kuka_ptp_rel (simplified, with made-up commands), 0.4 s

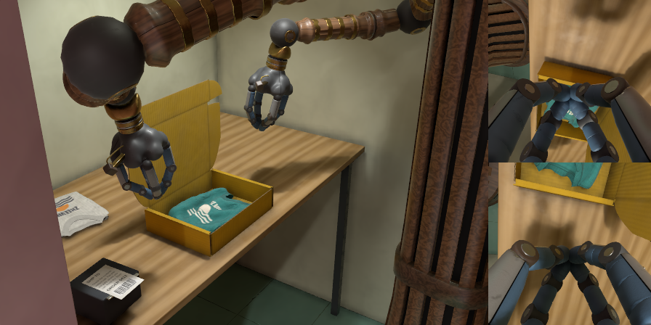R joints 51 56 -105 113 50 -77 90, 584 -84 220, 15 19 -97, 91 -40 6, 5, tips 0 -13 177, 11 0 176, 0 12 176, -10 0 176. L joints 83 76 -119 113 77 -64 -80, 488 387 212, -3 -24 -97, 39 89 -23, 4, tips 0 12 176, 11 0 175, 0 -11 176, -10 0 176. Torso joints 596. Base. Camera -461 1039 829, 64 -64 -43, -71 -70 -1

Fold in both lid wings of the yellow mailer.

R: PTP_REL {A1 4.64, A2 0.45, A3 -1.36, A4 -0.77, A5 2.78, A6 9.01, A7 -12.59}
R: GRIP(2.2)
R: SET_thumb({thumb_x 0.0, thumb_y 1.2, thumb_z -1.0})
R: SET_index({index_x -2.0, index_y -0.1, index_z -1.4})
R: SET_middle({middle_x 0.0, middle_y -1.8, middle_z -1.1})
R: SET_ring({ring_x 3.0, ring_y -0.2, ring_z -1.3})
L: PTP_REL {A1 0.32, A2 -2.06, A3 3.03, A4 -7.02, A5 10.15, A6 -1.79, A7 -3.11}
L: GRIP(0.2)
L: SET_thumb({thumb_x 0.0, thumb_y 3.8, thumb_z 3.0})
L: SET_index({index_x 6.4, index_y 0.1, index_z 5.2})
L: SET_middle({middle_x 0.1, middle_y -7.2, middle_z 4.4})
L: SET_ring({ring_x -8.2, ring_y 0.9, ring_z 5.2})
